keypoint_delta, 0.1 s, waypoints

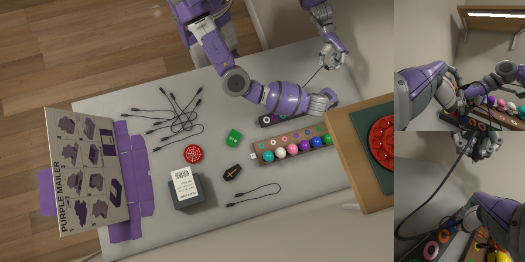R 506 1125 389, 11 99 -3, 78 -7 62, 0, tips 12 38 125, 16 55 127, 6 45 63, -10 43 56. L 505 1006 477, -23 52 -82, -76 43 49, 0, tips 20 -35 107, 24 -54 108, 7 -45 63, -10 -43 56. Base. Camera 1181, 1 97 23, 100 -1 0

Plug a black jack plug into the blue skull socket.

R499513498496501499503500505t508539479i508460476m500500500r500500500 L500501500501499499501499499t501490494i497509494m500500501r500500500 B500500500
